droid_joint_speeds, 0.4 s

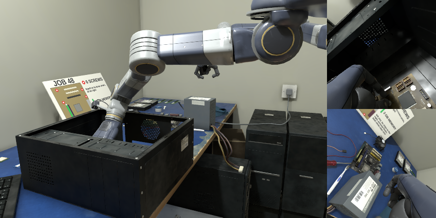R joints 26 99 -92 72 75 -69 19, 632 -134 253, -1 -31 -95, 90 41 -14, 26, tips 16 18 107, 17 75 107, 6 44 74, -10 40 66, -22 39 60. L joints 40 83 -122 49 77 -85 134, 520 477 38, 1 0 -100, 49 -87 0, 0, tips 15 -38 124, 16 -56 125, 6 -44 74, -10 -40 66, -21 -39 59. Torso joints 660. Base. Camera -265 775 411, 79 -56 -24, -58 -81 -2

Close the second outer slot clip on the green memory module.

[-0.01, 0.00, 0.00, -0.01, 0.00, 0.00, 0.00, 0.72, 0.000, 0.000, 0.000, 0.000, 0.000, 0.000, 0.000, 0.000, 0.000, 0.000, 0.000, 0.000, 0.000, 0.000, 0.000, 0.09, 0.14, 0.06, 0.23, 0.01, -0.13, 0.05, 0.99, 0.008, -0.004, 0.000, 0.000, 0.000, 0.000, 0.000, 0.000, 0.000, 0.000, 0.000, 0.000, 0.000, 0.000, 0.000, 0.000, 0.000, 0.000, 0.000]
